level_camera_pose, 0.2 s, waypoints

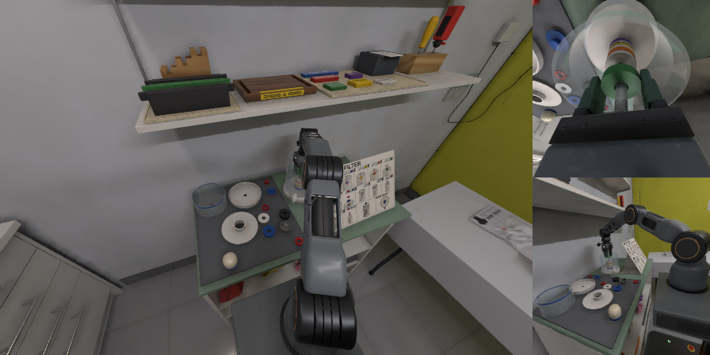R 183 582 686, 0 100 -1, 95 0 32, 54. Base. Camera 745, 0 68 73, 100 0 0
R546645421500600499595500532054 B500500500

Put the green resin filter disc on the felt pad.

R546645421500600500595500532068
